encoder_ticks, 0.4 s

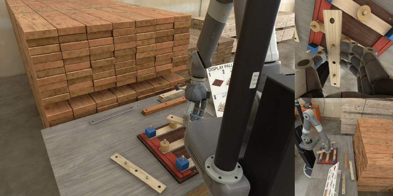R joints -10 16 -8 141 6 37 26, 360 43 135, -13 10 -99, 68 -72 -16, 34, tips 0 -60 177, 30 -3 168, 0 -3 168, -30 -3 168. Torso joints 855. Base. Camera -392 428 701, 85 -20 -48, -23 -97 0
1932,2226,1958,3651,2117,2465,2340,34,0,-60,177,30,-3,168,0,-3,168,-30,-3,168,855,0,0,2048

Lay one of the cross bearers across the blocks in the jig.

1792,2243,1986,3647,2240,2402,2650,19,0,-40,176,30,-11,163,0,-9,165,-30,-10,164,855,0,0,2048
